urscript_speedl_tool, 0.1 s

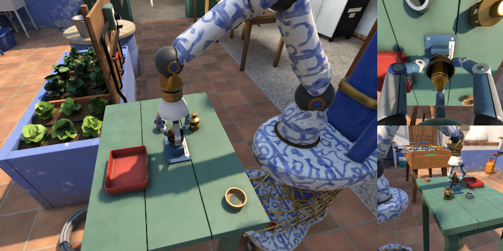R -54 464 471, -1 100 -1, 95 0 -31, 50, tips 0 -32 146, 28 16 146, -29 17 146. Base. Camera 1359, -2 67 74, 100 2 0

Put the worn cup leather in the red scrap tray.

speedl(in_tool([-0.001, 0.000, -0.070, 0.00, 0.00, 0.00]), a=5)
rq_move(192)
set_thumb([0.000, 0.000, 0.000])
set_index([0.000, 0.000, 0.000])
set_middle([0.000, 0.000, 0.000])
set_base([0.000, 0.000, 0.00])
